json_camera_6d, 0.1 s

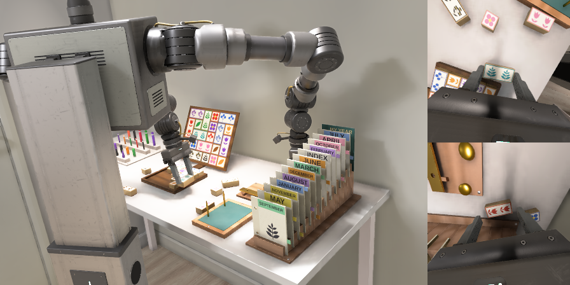R 309 121 1348, 13 94 32, 42 -34 84, 76. L -108 128 1420, 30 94 17, -56 32 -77, 62. Base. Camera 1452, -11 -94 -33
{"right": {"position": [0.309, 0.121, 1.348], "rotation": [-0.898, -0.019, 0.440, 0.420, -0.343, 0.840], "gripper": 0.076}, "left": {"position": [-0.108, 0.128, 1.420], "rotation": [0.774, -0.134, -0.619, -0.559, 0.316, -0.767], "gripper": 0.062}, "base": [0.000, 0.000, 0.000]}

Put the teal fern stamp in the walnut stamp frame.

{"right": {"position": [0.309, 0.121, 1.348], "rotation": [-0.898, -0.019, 0.441, 0.420, -0.343, 0.840], "gripper": 0.076}, "left": {"position": [-0.134, 0.107, 1.459], "rotation": [0.924, -0.217, -0.313, -0.229, 0.339, -0.912], "gripper": 0.054}, "base": [0.000, 0.000, 0.000]}
